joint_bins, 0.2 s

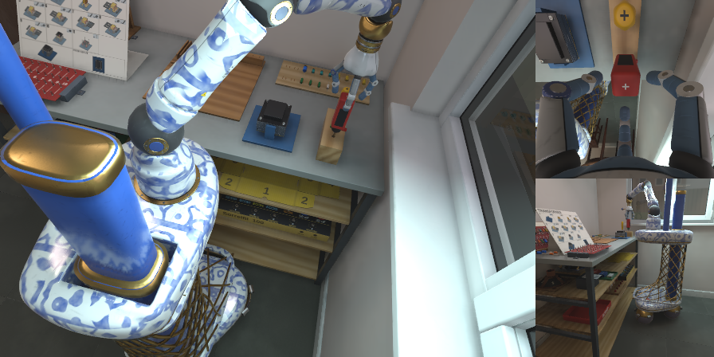R joints 66 33 24 77 -13 73 80, 398 -401 1091, 0 1 -100, -52 -85 -1, 70, tips 0 -43 147, 37 21 146, -37 22 147. Torso joints 583. Base. Camera -388 -290 1628, 63 6 -78, 22 -97 10

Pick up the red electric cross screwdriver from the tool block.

128 135 127 140 124 110 131 127 128 128 128 128 128 128 128 128 128 128 128 128 128
